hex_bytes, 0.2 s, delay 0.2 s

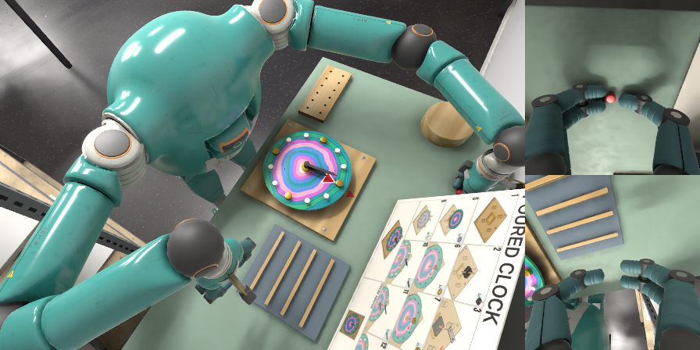R -119 619 83, 1 100 0, -68 1 -73, 20, tips 0 -19 129, 12 18 131, -12 17 130. L 405 745 274, 1 100 0, -55 1 -84, 15, tips 0 17 129, 12 -16 131, -12 -16 131. Base. Camera 1594, -9 90 42, 100 10 0

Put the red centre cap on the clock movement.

800800800800800800D82800800800800800800800800800800800800800800800F948007ED7FF800825800800827800800800800
